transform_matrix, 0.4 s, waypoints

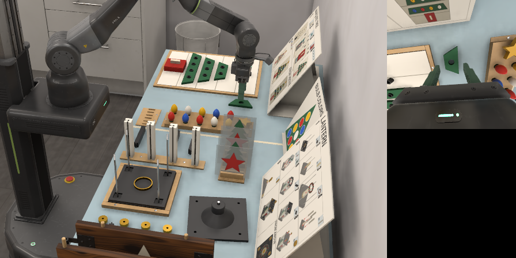R 673 136 54, 0 0 -100, -3 -100 0, 58. Base. Camera 760 -1529 1041, -13 81 -57, 98 17 2
matrix: 1.000 -0.028 0.002 0.673 -0.028 -1.000 0.000 0.136 0.002 0.000 -1.000 0.054; gripper: 0.058
base: 0.000 0.000 0.000

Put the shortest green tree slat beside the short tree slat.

matrix: 1.000 -0.023 0.000 0.673 -0.023 -1.000 0.003 0.137 0.000 -0.003 -1.000 0.015
